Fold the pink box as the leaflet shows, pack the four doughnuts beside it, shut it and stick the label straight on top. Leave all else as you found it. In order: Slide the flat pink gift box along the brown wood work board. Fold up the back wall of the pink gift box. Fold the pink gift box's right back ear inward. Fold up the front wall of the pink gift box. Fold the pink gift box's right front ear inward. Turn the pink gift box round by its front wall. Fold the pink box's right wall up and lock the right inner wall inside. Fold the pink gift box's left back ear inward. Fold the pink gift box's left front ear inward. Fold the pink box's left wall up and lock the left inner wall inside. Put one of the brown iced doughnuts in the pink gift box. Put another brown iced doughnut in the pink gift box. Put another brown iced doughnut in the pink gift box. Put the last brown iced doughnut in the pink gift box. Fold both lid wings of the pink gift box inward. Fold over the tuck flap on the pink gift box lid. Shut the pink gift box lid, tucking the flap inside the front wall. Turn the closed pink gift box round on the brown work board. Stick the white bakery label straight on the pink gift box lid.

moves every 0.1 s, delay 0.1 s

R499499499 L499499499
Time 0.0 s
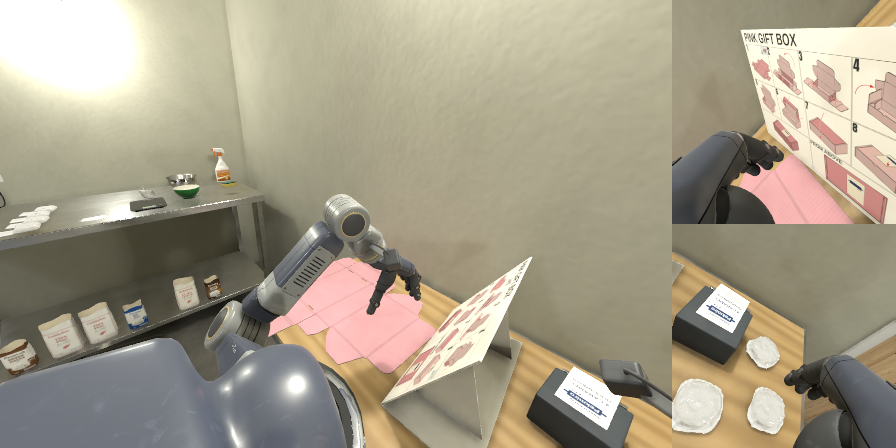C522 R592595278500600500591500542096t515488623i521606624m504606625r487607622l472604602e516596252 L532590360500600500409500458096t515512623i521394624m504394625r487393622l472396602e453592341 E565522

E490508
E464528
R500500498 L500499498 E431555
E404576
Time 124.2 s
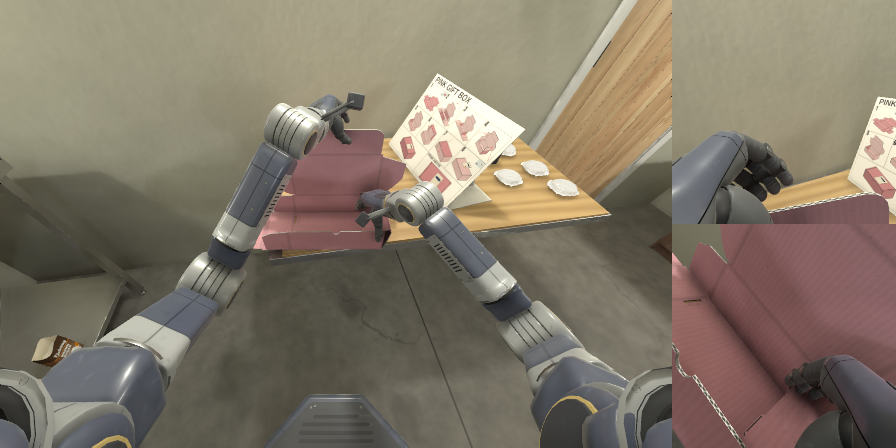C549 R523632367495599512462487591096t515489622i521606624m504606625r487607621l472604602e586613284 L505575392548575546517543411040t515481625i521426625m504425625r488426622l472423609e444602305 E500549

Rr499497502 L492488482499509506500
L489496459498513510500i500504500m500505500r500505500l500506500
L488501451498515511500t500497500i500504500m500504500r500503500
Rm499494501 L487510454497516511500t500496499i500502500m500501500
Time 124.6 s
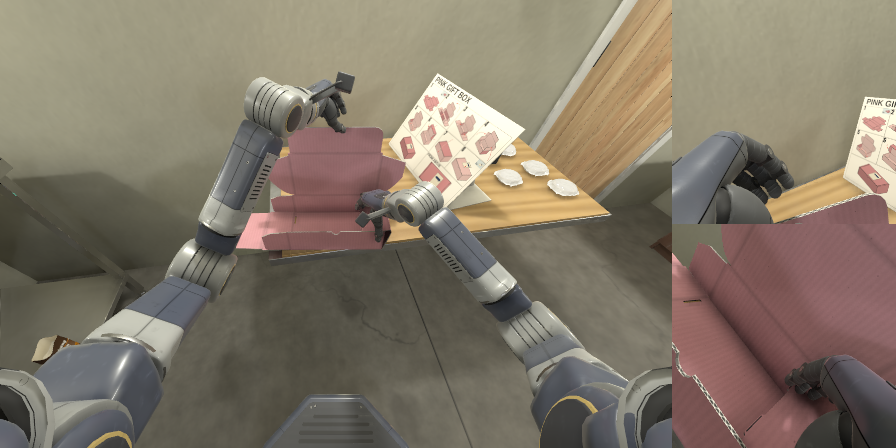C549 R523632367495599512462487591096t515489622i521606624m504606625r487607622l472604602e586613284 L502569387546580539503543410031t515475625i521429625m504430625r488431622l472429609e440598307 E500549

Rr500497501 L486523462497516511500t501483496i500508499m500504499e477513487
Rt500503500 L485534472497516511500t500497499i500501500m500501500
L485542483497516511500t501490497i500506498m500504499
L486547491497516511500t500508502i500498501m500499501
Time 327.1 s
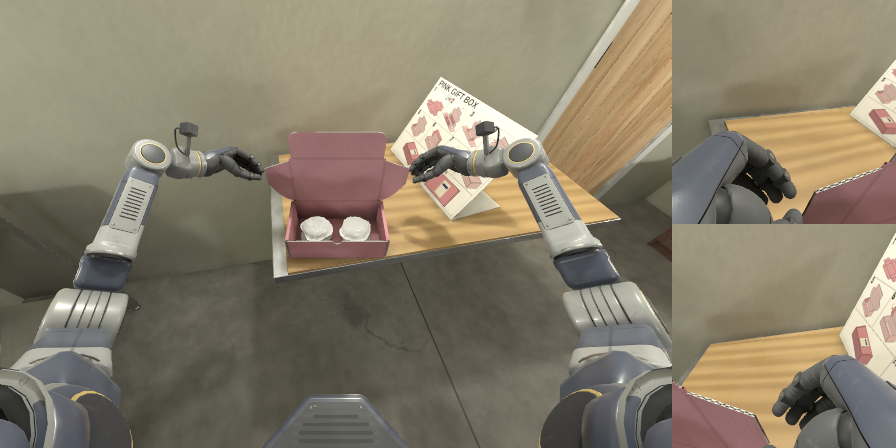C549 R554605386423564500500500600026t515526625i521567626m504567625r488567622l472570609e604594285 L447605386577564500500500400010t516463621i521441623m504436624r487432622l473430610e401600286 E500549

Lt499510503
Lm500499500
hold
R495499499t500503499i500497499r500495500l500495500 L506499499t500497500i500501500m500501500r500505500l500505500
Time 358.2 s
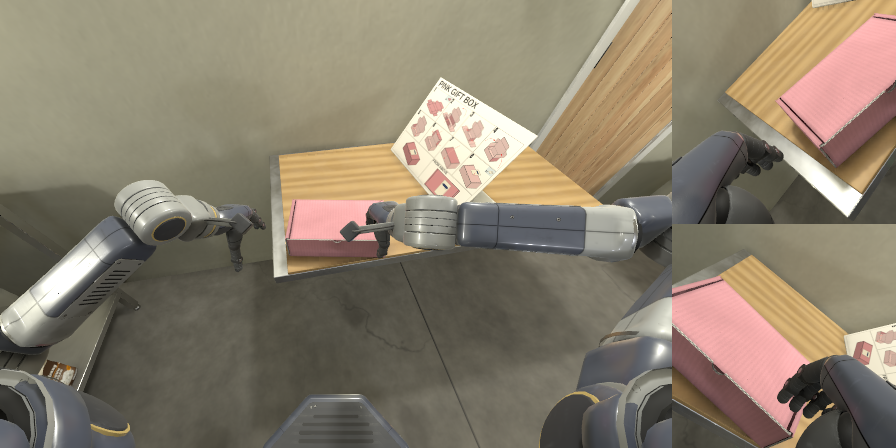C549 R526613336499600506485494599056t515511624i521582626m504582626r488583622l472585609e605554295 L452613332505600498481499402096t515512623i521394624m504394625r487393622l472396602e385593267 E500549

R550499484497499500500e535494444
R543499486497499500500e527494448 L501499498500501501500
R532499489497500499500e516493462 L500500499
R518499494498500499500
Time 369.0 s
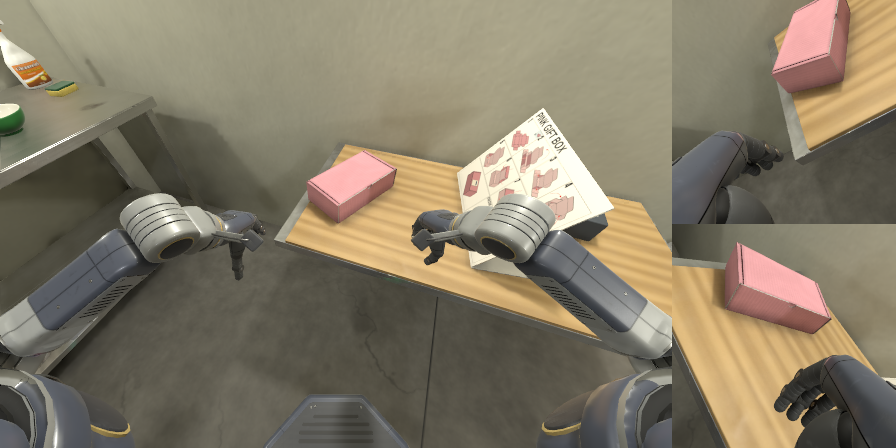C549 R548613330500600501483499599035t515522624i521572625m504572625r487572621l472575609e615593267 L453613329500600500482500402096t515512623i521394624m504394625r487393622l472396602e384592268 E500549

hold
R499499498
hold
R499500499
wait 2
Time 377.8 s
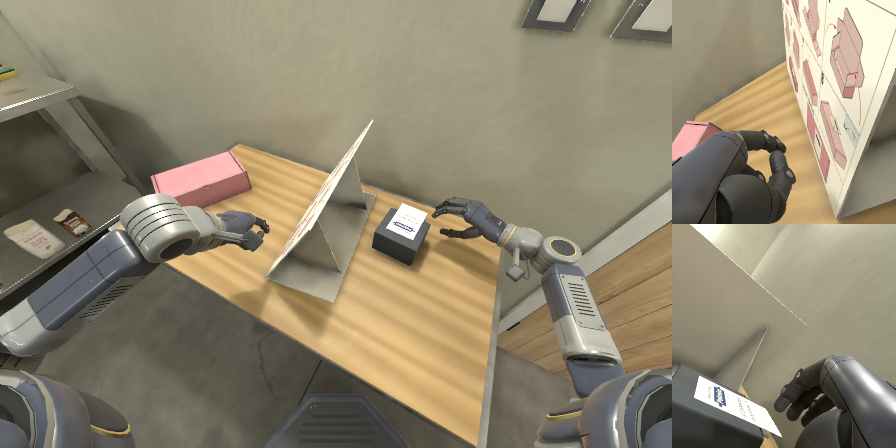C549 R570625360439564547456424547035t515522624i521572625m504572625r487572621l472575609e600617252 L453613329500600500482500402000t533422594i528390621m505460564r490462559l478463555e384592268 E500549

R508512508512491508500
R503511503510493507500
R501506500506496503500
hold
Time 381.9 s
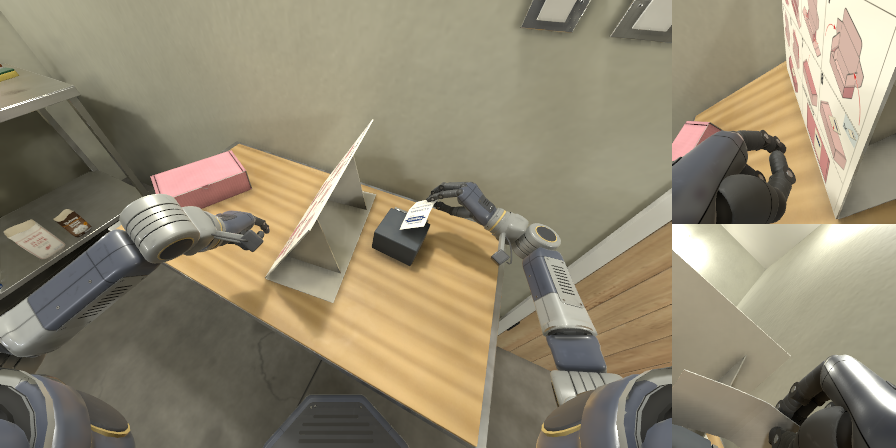C549 R564614369436551557465414538000t515543623i521553626m504554626r487548622l473550610e597618258 L453613329500600500482500402000t533422594i528390621m505460564r490462559l478463555e384592268 E500549

R506490489495518498500e499505470
R506489490495518498500
R506489491494517499500
R506490491494516499500
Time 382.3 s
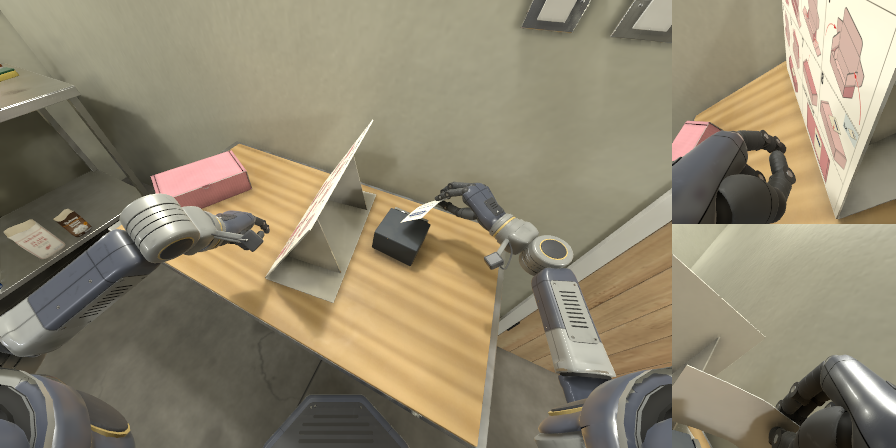C549 R568610366454558567475419553000t515543623i521553626m504554626r487548622l473550610e597621244 L453613329500600500482500402000t533422594i528390621m505460564r490462559l478463555e384592268 E500549

R505492492495515499500
R504493492496513499500e516485488
R503492493497511499500e496503494
R503492494497511499500e475521500
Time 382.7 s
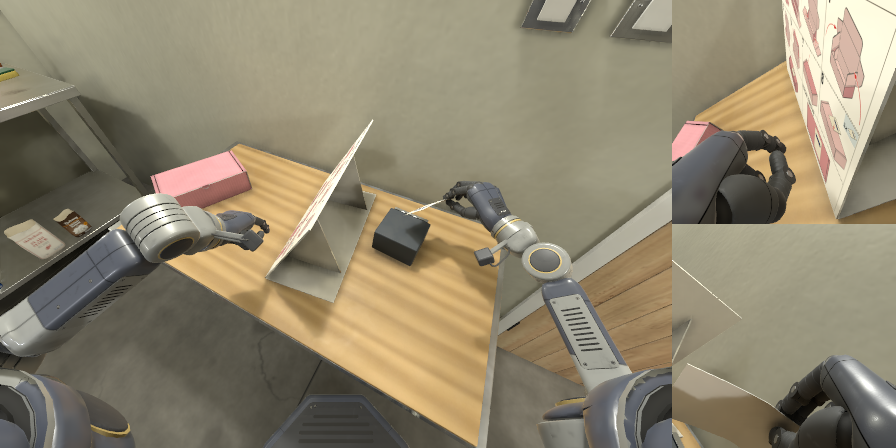C549 R571607363471564571487424564000t515543623i521553626m504554626r487548622l473550610e604614237 L453613329500600500482500402000t533422594i528390621m505460564r490462559l478463555e384592268 E500549

R504493495496512499500e462530505
R505492494495514499500
R507491492494517498500
R508491491493519498500
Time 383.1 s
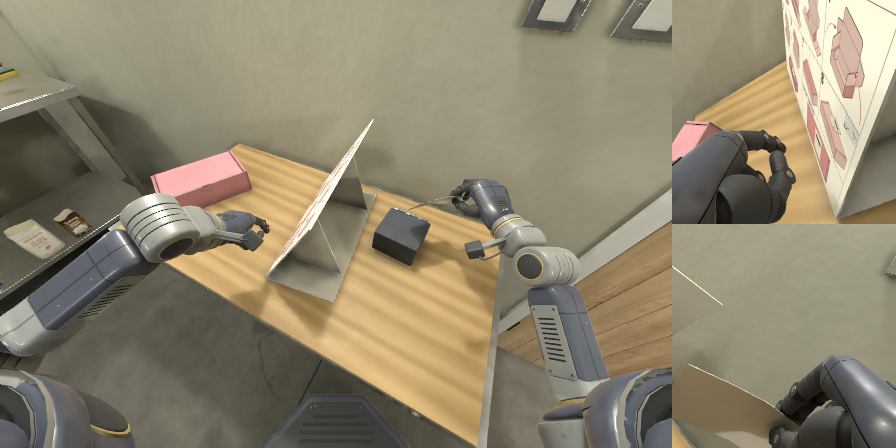C549 R573604360484568571498428569000t515543623i521553626m504554625r487548622l473550610e590625238 L453613329500600500482500402000t533422594i528390621m505460564r490462559l478463555e384592268 E500549

R508491491494519498500
R508490491494518498500
R508490491494518498500
R507490492494519498500
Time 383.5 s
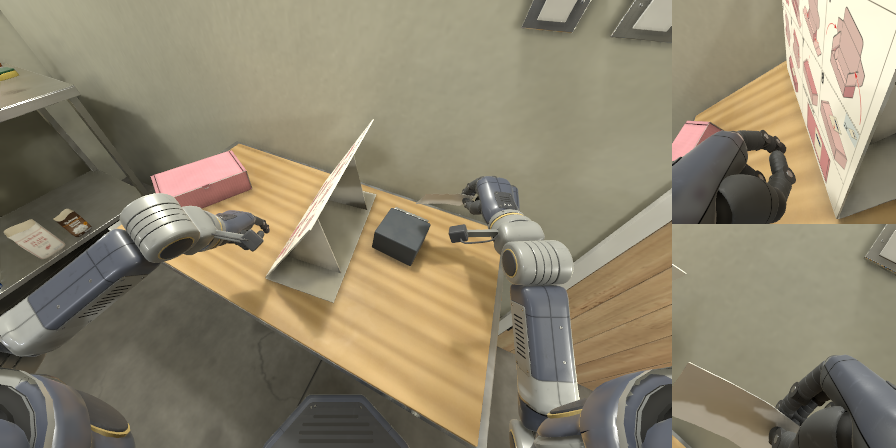C549 R577600357505576565516435574000t515543623i521553626m504554625r487548622l473550610e580630245 L453613329500600500482500402000t533422594i528390621m505460564r490462559l478463555e385592268 E500549

R507490493494519498500
R505491495494518498500e515487532
R503494496495516499500e513487531
R502497497497510499500
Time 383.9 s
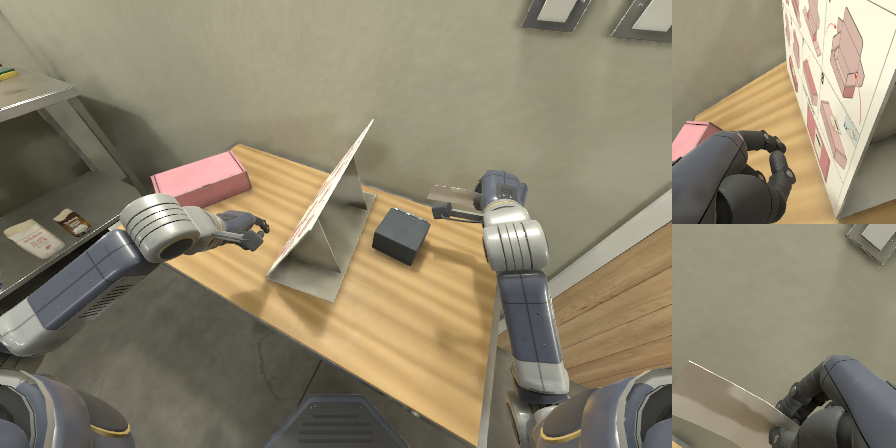C549 R580597353524581554535441573000t515543623i521553626m504554625r487548622l473550610e584627257 L453613329500600500482500402000t533422594i528390621m505460564r490462559l478463555e385592268 E500549

Rt501509497i500492497
hold
hold
hold
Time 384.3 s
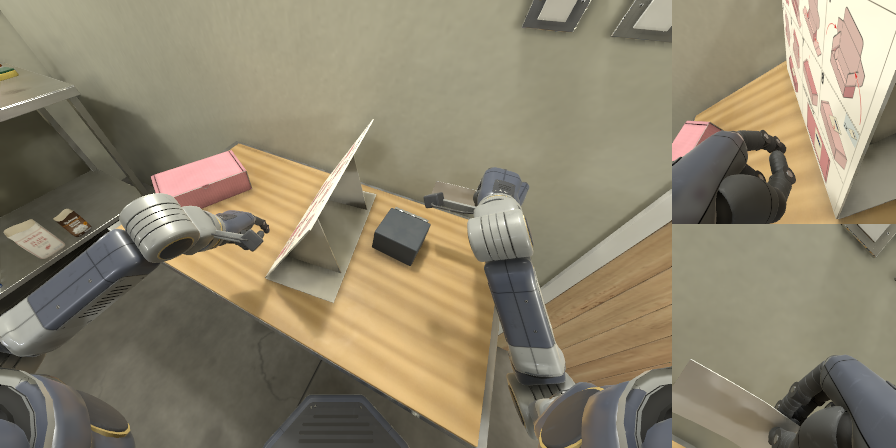C549 R581596353529582550541442571000t515542623i521553626m504554626r487548622l473550610e585625262 L453613329500600500482500402000t533422594i528390621m505460564r490462559l478463555e385592268 E500549

Rt500510496m500495497l500499500
hold
R501500499
hold
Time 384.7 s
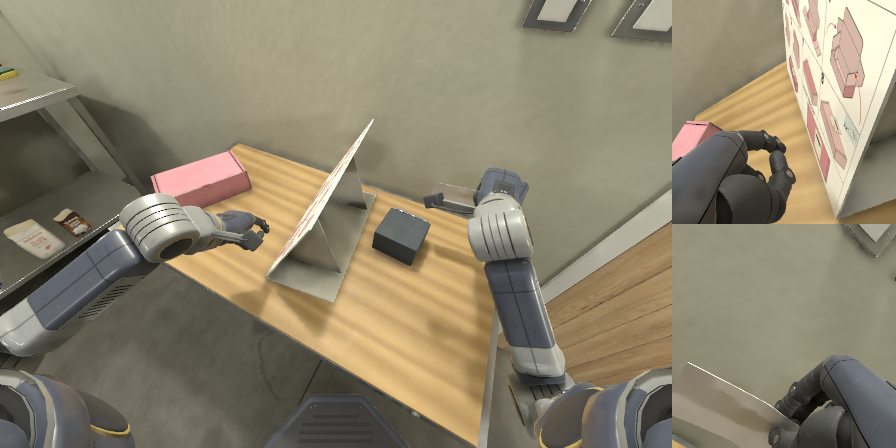C549 R581596353529582550541442571000t515542623i522553626m504553625r487548622l473550610e585625262 L453613329500600500482500402000t533422594i528390621m505460564r490462559l478463555e385592268 E500549

hold
hold
B499502499
B497507497
B494513495
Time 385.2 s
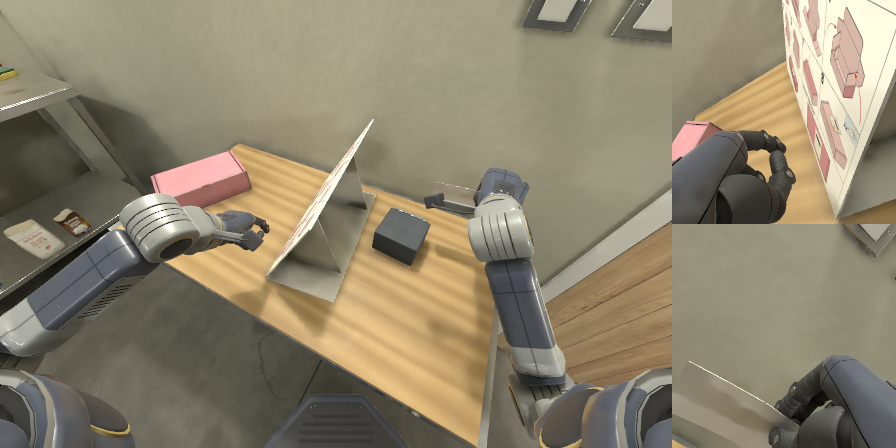C549 R581596353529582550541443571000t515542623i522553626m504553625r487548622l473549610e585625261 L453613329500600500482500402000t533422594i528390621m505460564r490462559l478463555e384592268 E500549

B490520492
B487526489
B484532487
B482538485
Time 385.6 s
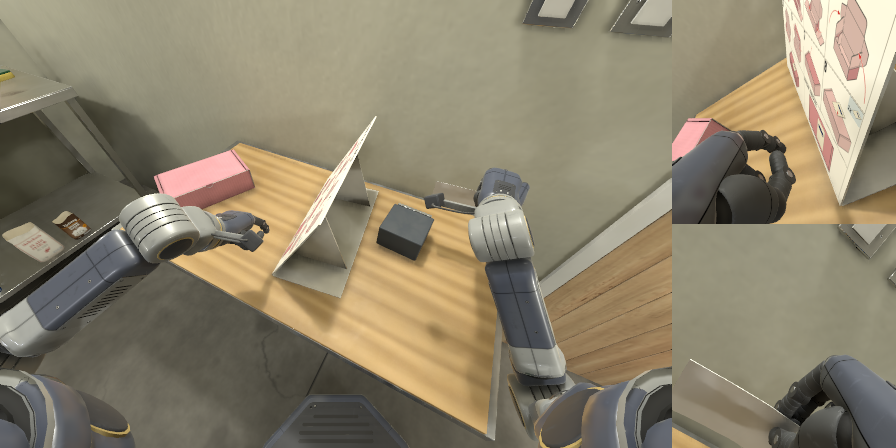C549 R581596352529582550541443571000t515542623i522553626m504553625r487548622l473549610e585625261 L453613329500600500482500402000t533422594i528390621m505460564r490462559l478463555e384592267 E500549

B480543482
B478548480
B476552479
B474556477
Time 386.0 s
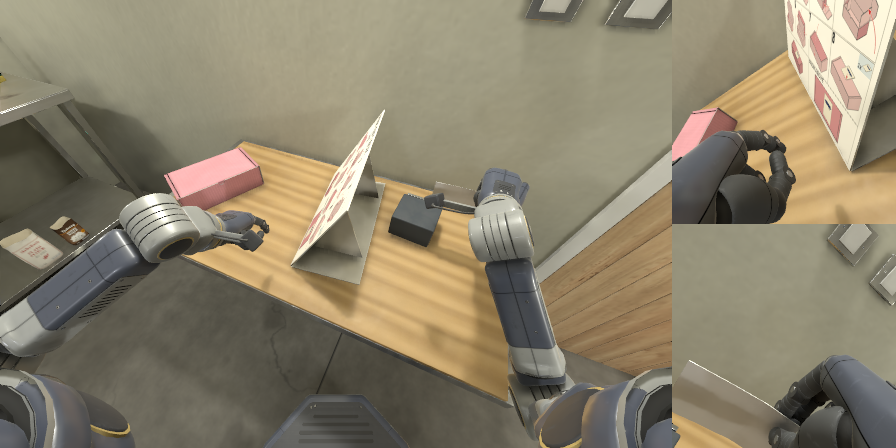C549 R581596353529582550541443571000t515542623i522553626m504553625r487548622l473549610e585625261 L453613329500600500482500402000t533422594i528390621m505460564r490462559l478463555e384592268 E500549

B472559475
B471562475
B470564474
B470565473
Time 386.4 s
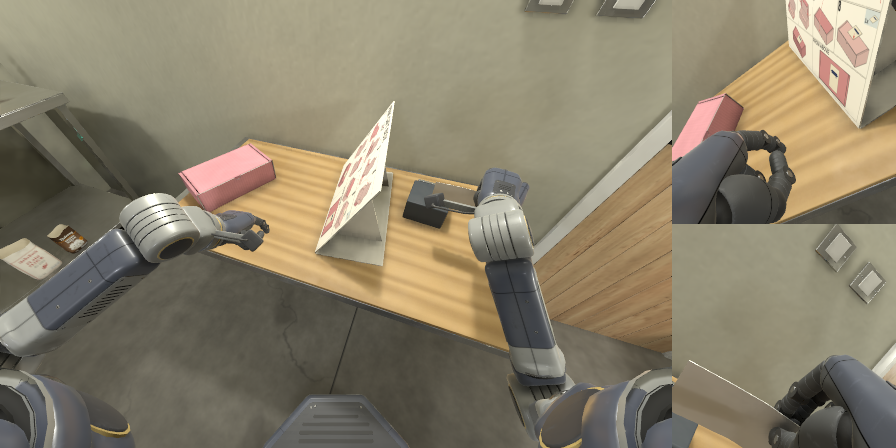C549 R581596353529582550541442571000t515542623i522553626m504553625r487548622l473549610e585625261 L453613329500600500482500402000t533422594i528390621m505460564r490462559l478463555e384592268 E500549

B470565473
B470565474
B471564474
B471562474
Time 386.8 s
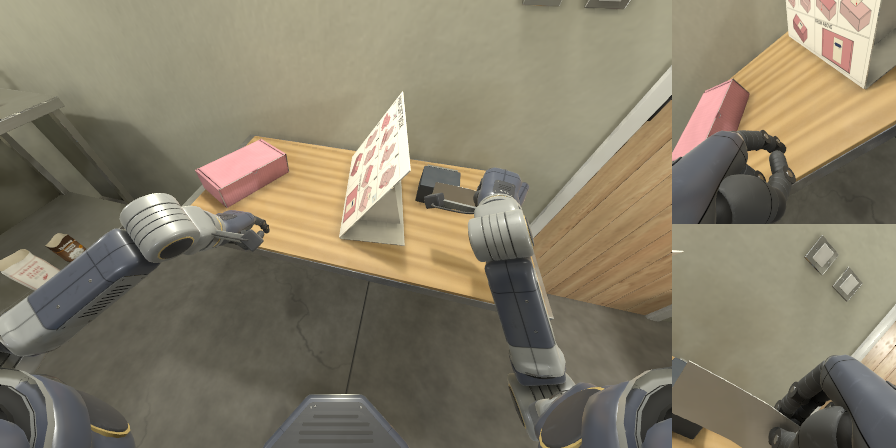C549 R581596353529582550541442571000t515542623i522553626m504553625r487548622l473549610e585625262 L453613329500600500482500402000t533422594i528390621m505460564r490462559l478463555e385592268 E500549

B472560475
B473558477
B475554478
B477550479
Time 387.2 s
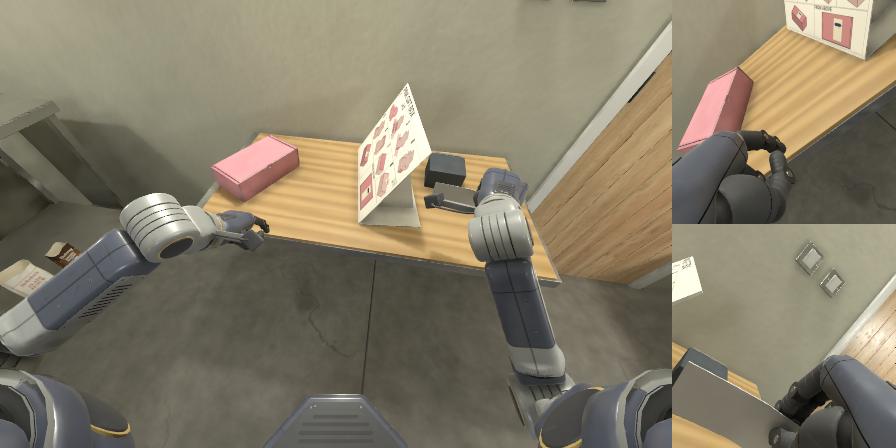C549 R581596353529582550541442571000t515542623i522553626m504553625r487548622l473549610e586625262 L453613329500600500482500402000t533422594i528390621m505460564r490462559l478463555e385592268 E500549

B479545481
R502500500 B481540483
B483535486
B486529488
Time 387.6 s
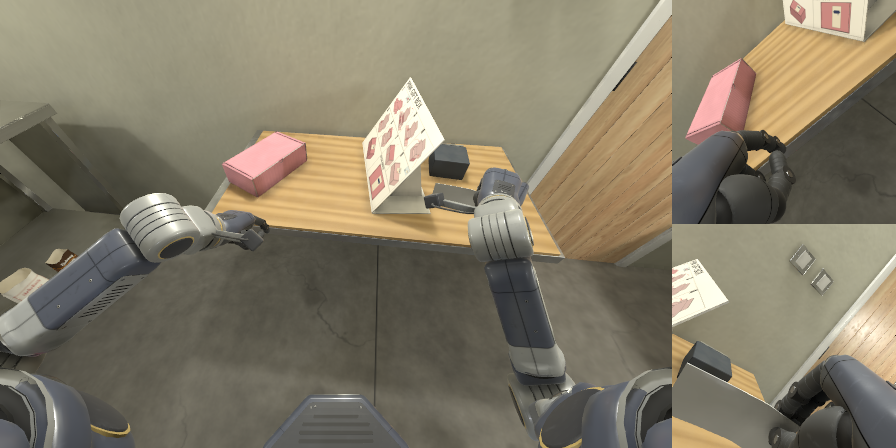C549 R581596353529582550541442571000t515542623i522553626m504553625r487548622l473549610e586625262 L453613329500600500482500402000t533422594i528390621m505460564r490462559l478463555e385592268 E500549

B489523491
B492516493
B495510496
hold
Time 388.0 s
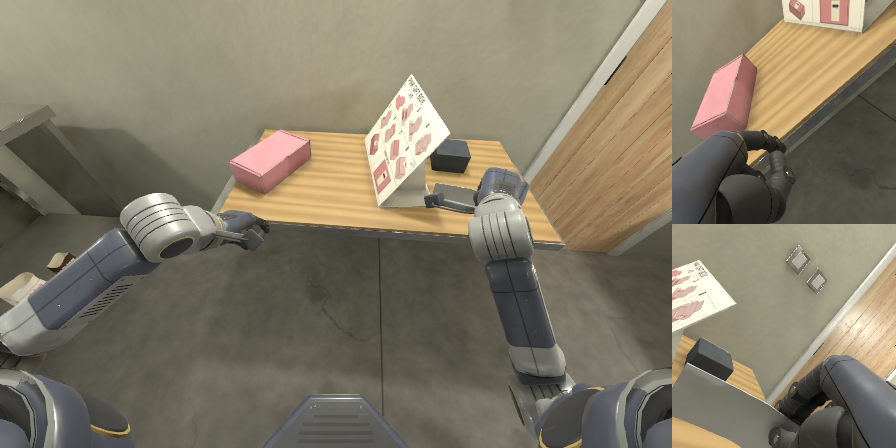C549 R581596353529582550541442571000t515542623i522553626m504553625r487548622l473549610e586625262 L453613329500600500482500402000t533422594i528390621m505460564r490462559l478463555e385592268 E500549

B503504500
B508510500
B514517500
B519524500
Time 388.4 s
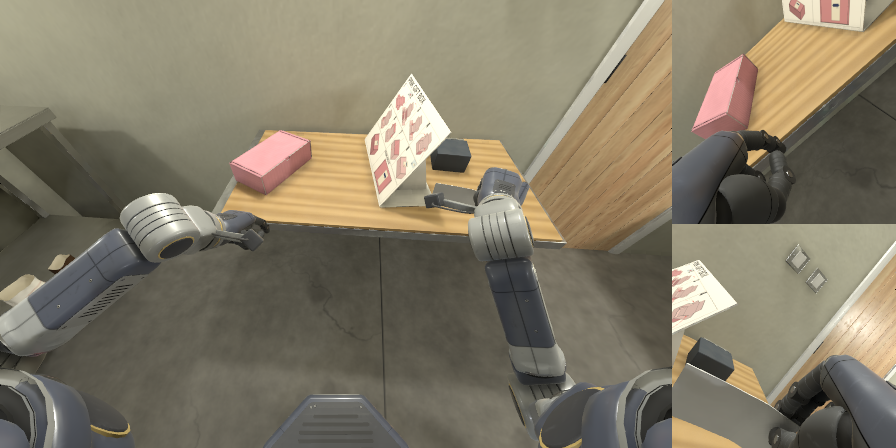C549 R581596353528582550541443571000t515542623i522553626m504553625r487548622l473549610e584625262 L453613330500600500482500402000t533422594i528390621m505460564r490462559l478463555e383592269 E500549

B525531500
Rt501510497i499491497m500496499 B529536500
B533540500
B536544499
